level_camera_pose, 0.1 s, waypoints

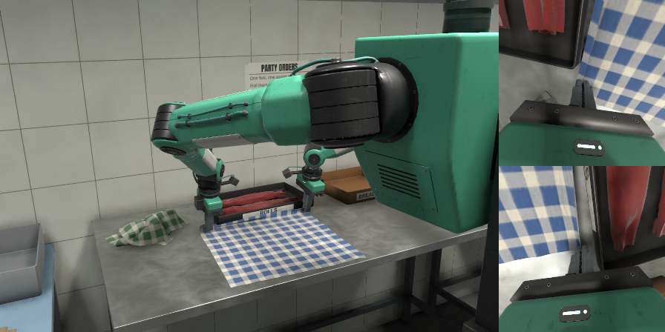R 190 551 1401, -9 98 18, -41 -20 89, 2. L -145 551 1260, -8 98 19, 40 21 -89, 2. Base. Camera 567, -1 27 96, 100 3 0
R547638600491598518459480589002 L464638565492598519540521411002 B500500500

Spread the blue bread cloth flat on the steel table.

R547638600491598517459481589004 L462638565492598519540521411004
